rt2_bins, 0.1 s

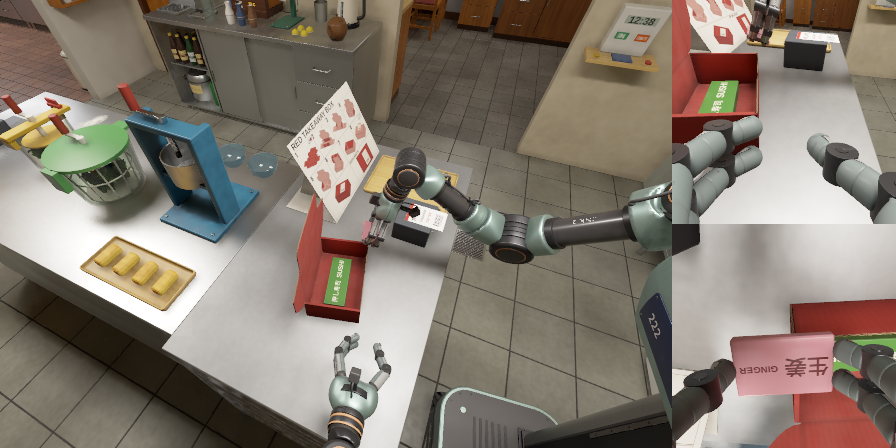R 602 -311 118, 28 5 -96, -13 99 1, 66, tips 0 -42 145, 12 41 147, -12 41 147. L 549 5 117, -1 -95 -31, -100 1 0, 30, tips 0 25 146, 12 -23 146, -12 -22 147. Base. Camera 535 243 796, 19 -62 -76, -96 -28 -1

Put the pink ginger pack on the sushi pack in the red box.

0 135 146 127 131 131 129 152 128 128 128 128 128 128 128 128 128 128 128 128 128 128 128 194 128 128 128 128 128 128 128 128 128 128 128 128
